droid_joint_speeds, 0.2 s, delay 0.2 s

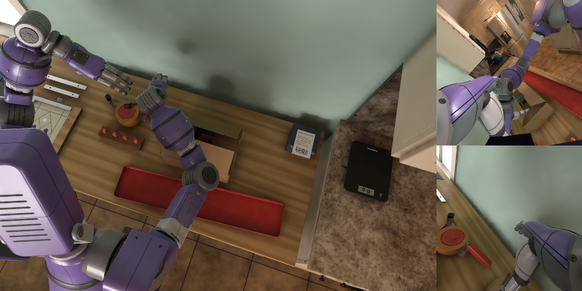R joints 84 11 -52 87 37 -87 34, 584 31 235, 0 1 -100, 94 35 0, 96, tips 15 -37 106, 21 129 107, 4 130 108, -13 131 104. L joints 105 33 -38 81 107 -103 -44, 488 122 456, 14 -13 -98, 14 98 -11, 96, tips 15 36 106, 21 -130 107, 4 -130 108, -13 -131 105. Torso joints 478. Base. Camera 144 -349 1219, 33 10 -94, 32 -95 1

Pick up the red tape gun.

[0.00, -0.01, 0.00, -0.04, 0.00, 0.02, -0.02, 0.00, 0.000, 0.000, 0.000, 0.000, 0.000, 0.000, 0.000, 0.000, 0.000, 0.000, 0.000, 0.000, 0.00, -0.01, -0.01, -0.04, -0.01, 0.00, -0.03, 0.00, 0.000, 0.000, 0.000, 0.000, 0.000, 0.000, 0.000, 0.000, 0.000, 0.000, 0.000, 0.000, 0.000, -0.012, 0.163, -0.01]
